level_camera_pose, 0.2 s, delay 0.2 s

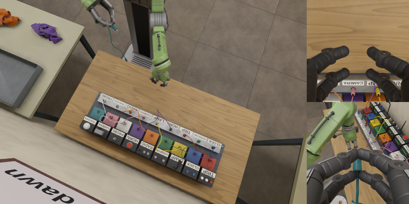R -193 683 544, 58 61 -53, -67 0 -74, 0, tips 18 -4 145, 18 5 146, -18 8 145, -18 -10 146. L 37 1025 395, 0 100 0, 91 0 -41, 24, tips 18 20 147, 18 -20 147, -18 -20 147, -18 20 147. Base. Camera 1237, 0 97 25, 100 0 0
R452671386558561447433500426000t500500500i500500500m500500500r500500500 L509756349500600500591500459024t500500500i500500500m500500500r500500500 B500500500

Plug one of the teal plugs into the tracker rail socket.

Rt500525484i500464473m500466478r500535477 Li500501500r500501500 B512513501
